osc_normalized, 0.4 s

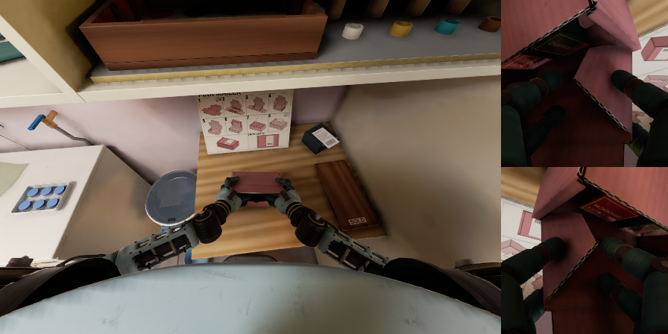R 393 -94 972, 80 32 -51, -49 84 -24, 30, tips 19 -24 131, 19 22 131, -19 21 130, -19 -23 131. L 396 37 972, 78 -36 -52, 54 80 25, 41, tips 19 30 131, 19 -27 131, -19 -27 131, -19 27 131. Base. Head 0 58. Camera 120 -1 1556, 53 0 -85, 0 -100 0

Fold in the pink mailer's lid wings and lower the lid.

[0.001, 0.000, -0.002, 0.000, 0.000, 0.000, 0.51, 0.000, 0.000, 0.000, 0.000, 0.000, 0.000, 0.000, 0.000, 0.000, 0.000, 0.000, 0.000, -0.110, 0.195, 0.057, 0.073, -0.009, 0.036, -0.58, 0.000, 0.068, -0.004, 0.000, -0.068, -0.001, 0.000, -0.068, -0.008, 0.000, 0.068, -0.005, 0.000, 0.000, 0.000, 0.000, 0.000]
